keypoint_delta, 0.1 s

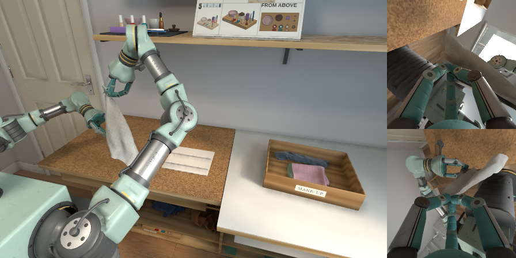R -300 260 758, -55 81 22, 34 45 -83, 0, tips 0 -10 145, 5 3 143, -6 4 144. L -356 464 802, 73 44 -52, 68 -56 48, 0, tips 0 5 148, 7 -3 149, -6 -5 148. Base. Camera 666, 0 47 88, 100 -1 0

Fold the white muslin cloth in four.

R501501502500500500500500500t500508496i493496496m509494495 L501501502504496503494505496t500486492i480511487m516511489 B496503491
